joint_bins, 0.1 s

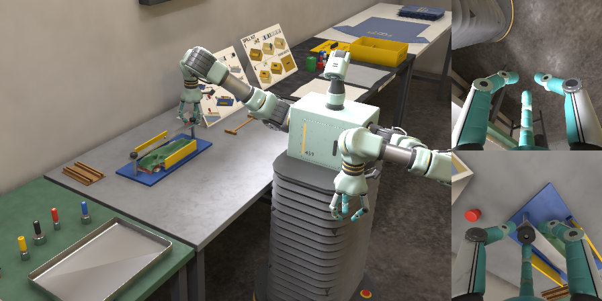R joints 137 30 77 111 34 77 0, 64 -616 929, 0 0 -100, 95 33 0, 41, tips 0 -28 146, 25 14 147, -24 14 146. L joints 112 48 -87 116 -112 126 117, 405 221 971, 0 0 -100, 0 100 0, 31, tips 0 23 147, 20 -12 147, -21 -12 146. Torso joints 218. Base. Camera 1580 599 1822, -73 -50 -48, -57 82 0

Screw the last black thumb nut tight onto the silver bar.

140 126 132 128 121 116 99 73 128 128 128 128 128 128 128 128 128 128 128 128 128 128 128 128 57 128 128 128 128 128 128 128 128 128 128 128 128 128
